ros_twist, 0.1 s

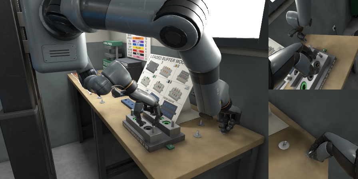R 627 -260 22, 8 5 -100, 98 18 9, 2, tips 17 37 124, 24 56 125, 6 54 125, -13 40 67. L 317 -192 78, 4 1 -100, -94 35 -4, 31, tips 17 -22 123, 25 -69 124, 6 -69 125, -14 -43 57. Base. Camera 55 -765 409, 33 89 -30, 94 -35 -3

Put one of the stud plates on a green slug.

right_twist: {linear: {x: 0.000, y: 0.000, z: 0.000}, angular: {x: 0.00, y: 0.00, z: 0.00}}
right_gripper: {position: 0.000}
right_thumb: {thumb_x: -0.001, thumb_y: 0.042, thumb_z: -0.010}
right_index: {index_x: 0.000, index_y: -0.021, index_z: -0.010}
right_middle: {middle_x: 0.000, middle_y: -0.018, middle_z: -0.012}
right_ring: {ring_x: 0.001, ring_y: -0.002, ring_z: -0.026}
left_twist: {linear: {x: 0.032, y: 0.048, z: 0.128}, angular: {x: 0.00, y: 0.00, z: 0.00}}
left_gripper: {position: 0.040}
left_thumb: {thumb_x: 0.000, thumb_y: 0.000, thumb_z: 0.000}
left_index: {index_x: 0.000, index_y: 0.000, index_z: 0.000}
left_middle: {middle_x: 0.000, middle_y: 0.000, middle_z: 0.000}
left_ring: {ring_x: 0.000, ring_y: 0.000, ring_z: 0.000}
cmd_vel: {linear: {x: 0.000, y: 0.000}, angular: {z: 0.00}}
